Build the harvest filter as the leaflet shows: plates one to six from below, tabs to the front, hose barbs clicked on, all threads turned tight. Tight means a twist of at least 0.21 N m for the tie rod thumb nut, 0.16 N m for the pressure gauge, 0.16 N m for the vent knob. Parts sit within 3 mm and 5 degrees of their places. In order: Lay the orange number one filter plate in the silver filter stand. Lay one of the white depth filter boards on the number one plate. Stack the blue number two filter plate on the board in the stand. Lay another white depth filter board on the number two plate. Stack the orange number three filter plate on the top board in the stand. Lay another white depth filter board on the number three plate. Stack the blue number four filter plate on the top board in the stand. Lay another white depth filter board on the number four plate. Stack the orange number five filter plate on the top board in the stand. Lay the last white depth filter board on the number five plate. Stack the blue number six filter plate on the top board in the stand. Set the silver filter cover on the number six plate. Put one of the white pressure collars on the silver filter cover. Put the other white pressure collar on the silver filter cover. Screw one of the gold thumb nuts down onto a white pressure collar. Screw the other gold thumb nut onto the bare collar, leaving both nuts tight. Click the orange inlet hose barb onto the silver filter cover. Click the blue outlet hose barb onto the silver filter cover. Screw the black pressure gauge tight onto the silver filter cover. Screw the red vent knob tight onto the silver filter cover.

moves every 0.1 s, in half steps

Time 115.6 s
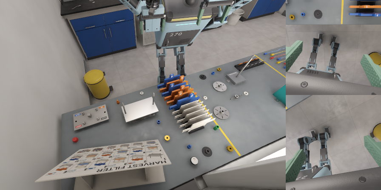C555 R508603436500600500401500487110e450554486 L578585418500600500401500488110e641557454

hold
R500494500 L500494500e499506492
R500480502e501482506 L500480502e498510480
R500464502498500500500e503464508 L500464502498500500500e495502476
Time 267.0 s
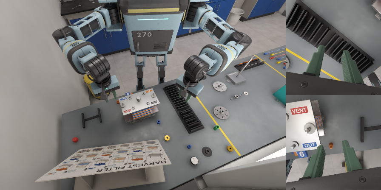C555 R451636342500600501410500457033e402588397 L546644345500600499429500571032e607598392

R404536522e430516548
R412538520
R426528516498500500500
R444522514
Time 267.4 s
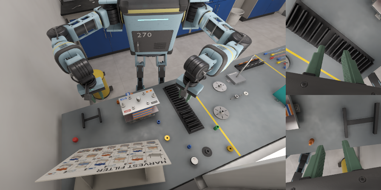C555 R433643346500600500410500457033e389592407 L546644345500600499429500571032e607599392

R470512508
R492504502
hold
hold
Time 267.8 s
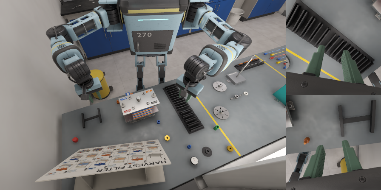C555 R431644346500600500410500457033e387593410 L546644345500600499429500571032e607599392

R500500500
hold
B504500497
B515498488
B531496476
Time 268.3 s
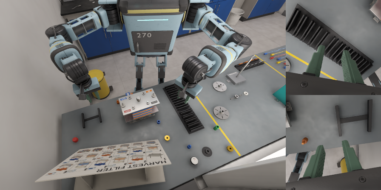C555 R428643345500600499409500459033e385592409 L542643342500600499431501572032e606599388

B544494466
B551493462
B550493462
B542494467
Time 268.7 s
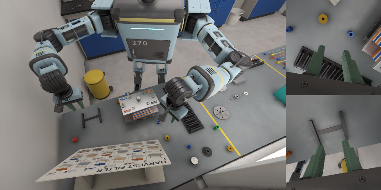C555 R408645332500600500405500470033e375592402 L522644315500600500440500580032e592599357

L501496506500500500500 B530496477
B514498489
hold
hold
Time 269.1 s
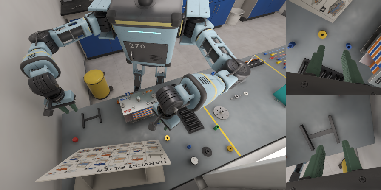C555 R403644330501600500404501473033e370593400 L516644310500600500442500582032e585599345

hold
hold
hold
hold
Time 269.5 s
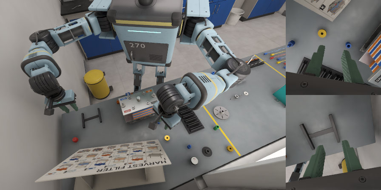C555 R403644330500600500404500473033e370593400 L517644310500600500442500582032e585599346

hold
hold
hold
L507522495500488500509
